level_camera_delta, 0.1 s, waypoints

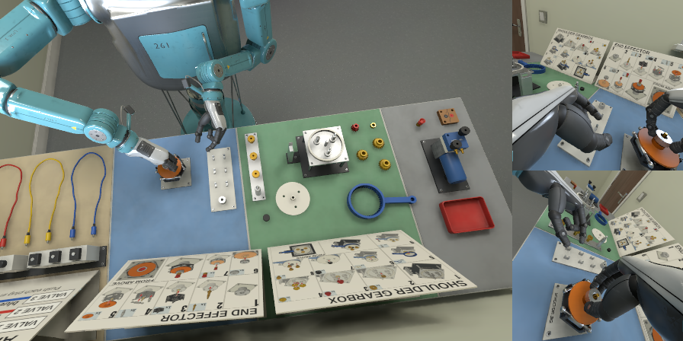R -323 815 314, 0 100 0, 91 1 -42, 23, tips 15 28 124, 24 65 125, 6 67 125. L -208 813 379, -54 57 -61, -75 0 66, 18, tips 15 -24 124, 15 -71 126, 6 -44 74. Base. Camera 1734, -5 94 33, 100 5 0

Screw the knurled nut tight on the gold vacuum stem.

R500500499500518500485t501507498i499496499m500496499 L500500500500500500501t500500500i500500500m500500500 B500500500
